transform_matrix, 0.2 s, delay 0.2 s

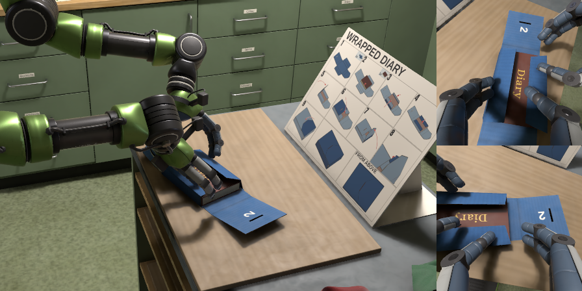R 478 -96 64, 57 3 -82, 37 -90 22, 44, tips 0 -32 146, 12 29 147, -12 29 146. L 501 11 64, 26 -54 -80, -89 -46 1, 50, tips 0 34 145, 12 -33 146, -12 -33 147. Base. Camera 214 -1104 799, 24 82 -52, 96 -26 3
right matrix: 0.736 0.366 0.570 0.478 0.428 -0.903 0.028 -0.096 0.525 0.223 -0.821 0.064; gripper: 0.044; thumb: 0.000 -0.032 0.146; index: 0.012 0.029 0.147; middle: -0.012 0.029 0.146
left matrix: 0.377 -0.888 0.265 0.501 -0.708 -0.460 -0.536 0.011 0.598 0.014 -0.802 0.064; gripper: 0.050; thumb: 0.000 0.034 0.145; index: 0.012 -0.033 0.146; middle: -0.012 -0.033 0.147
base: 0.000 0.000 0.000

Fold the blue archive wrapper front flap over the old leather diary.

right matrix: 0.738 0.364 0.569 0.479 0.436 -0.900 0.010 -0.098 0.515 0.241 -0.822 0.057; gripper: 0.046; thumb: 0.000 -0.033 0.147; index: 0.012 0.028 0.146; middle: -0.012 0.029 0.147
left matrix: 0.295 -0.920 0.257 0.487 -0.762 -0.389 -0.518 0.030 0.577 -0.043 -0.816 0.053; thumb: 0.000 0.035 0.146; middle: -0.012 -0.034 0.148
